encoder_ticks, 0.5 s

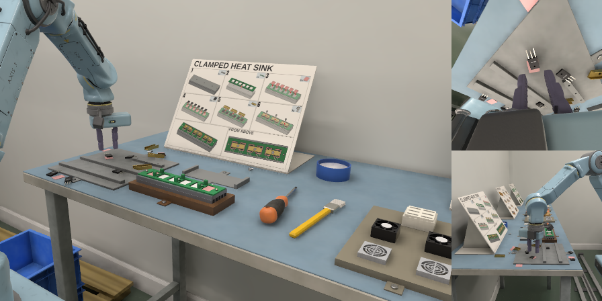R joints -20 30 6 98 -20 61 -49, 533 208 38, 1 0 -100, 86 -51 0, 27. Torso joints 356. Base. Camera -156 -639 335, 81 52 -28, 54 -84 2
1823,2386,2111,3159,1821,2744,1491,27,356,0,0,2048

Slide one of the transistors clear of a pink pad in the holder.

1823,2410,2111,3175,1831,2697,1507,27,356,0,0,2048
